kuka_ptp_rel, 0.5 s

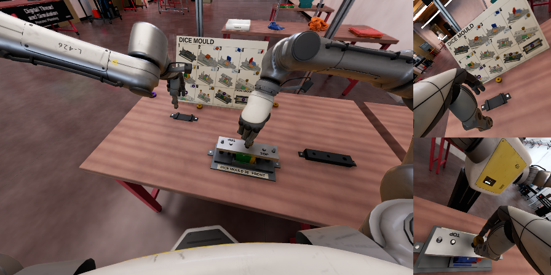R joints 73 73 -53 132 136 -80 -64, 396 -177 121, 0 0 -100, -76 65 0, 11, tips 15 31 135, 17 68 136, 7 48 68, -11 46 60. L joints 109 55 -99 127 64 -63 95, 603 51 152, 0 0 -100, -99 17 0, 63, tips 12 -11 134, 26 -91 136, 7 -91 135, -11 -44 71. Torso joints 632. Base. Camera 132 -9 467, 64 -7 -77, -10 -99 0

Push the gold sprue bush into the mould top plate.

R: PTP_REL {A1 -1.11, A2 -0.43, A3 -0.64, A4 0.19, A5 -1.55, A6 0.56, A7 -0.33}
R: GRIP(0.0)
L: GRIP(63.7)
